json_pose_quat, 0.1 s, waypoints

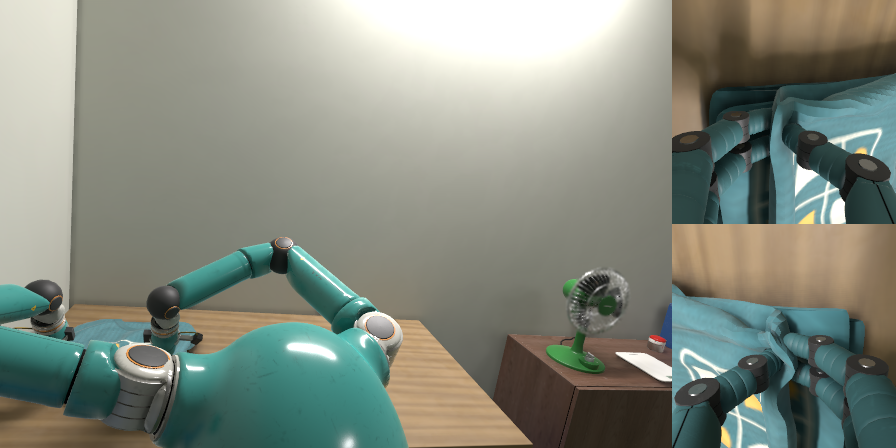R 450 112 75, 42 -15 -90, -85 29 -44, 0, tips 0 -8 145, 12 7 146, -12 8 146. L 526 330 76, 42 -16 -89, 84 -29 45, 3, tips 0 7 145, 12 -14 146, -12 -13 146. Base. Camera -560 343 669, 82 -54 -18, -53 -84 14
{"right": {"position": [0.450, 0.112, 0.075], "rotation": [0.132, -0.567, 0.791, -0.187], "gripper": 0.000, "thumb": [0.000, -0.008, 0.145], "index": [0.012, 0.007, 0.146], "middle": [-0.012, 0.008, 0.146]}, "left": {"position": [0.526, 0.330, 0.076], "rotation": [0.193, 0.792, 0.565, 0.130], "gripper": 0.003, "thumb": [0.000, 0.007, 0.145], "index": [0.012, -0.014, 0.146], "middle": [-0.012, -0.013, 0.146]}, "base": [0.000, 0.000, 0.000]}

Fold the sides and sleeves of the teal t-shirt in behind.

{"right": {"position": [0.438, 0.116, 0.068], "rotation": [0.120, -0.572, 0.793, -0.171], "thumb": [0.000, 0.014, 0.133], "index": [0.012, -0.009, 0.138], "middle": [-0.012, -0.007, 0.139]}, "left": {"position": [0.515, 0.333, 0.070], "rotation": [0.177, 0.796, 0.567, 0.120], "gripper": 0.000, "thumb": [0.000, -0.014, 0.133], "index": [0.012, 0.003, 0.139], "middle": [-0.012, 0.004, 0.139]}, "base": [0.000, 0.001, 0.000]}
